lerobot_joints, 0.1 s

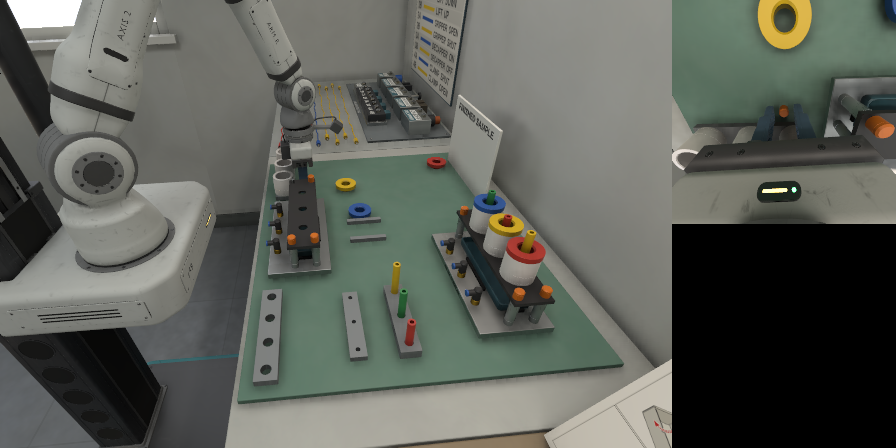R joints -38 28 128 0 24 34, 378 250 849, 0 0 -100, 7 -100 0, 28. Torso joints 488. Base. Camera 416 -538 1302, 4 80 -59, 100 -7 -3
{"j1.pos": -38.2, "j2.pos": 27.6, "j3.pos": 128.4, "j4.pos": -0.1, "j5.pos": 24.0, "j6.pos": 34.2, "grip.pos": 25, "t1.pos": 488.4, "forward.pos": 0.0, "left.pos": 0.0, "turn_left.pos": 0.0}

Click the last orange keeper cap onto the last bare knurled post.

{"j1.pos": -38.2, "j2.pos": 28.2, "j3.pos": 128.5, "j4.pos": -0.1, "j5.pos": 23.2, "j6.pos": 34.2, "grip.pos": 25, "t1.pos": 488.5, "forward.pos": 0.0, "left.pos": 0.0, "turn_left.pos": 0.0}
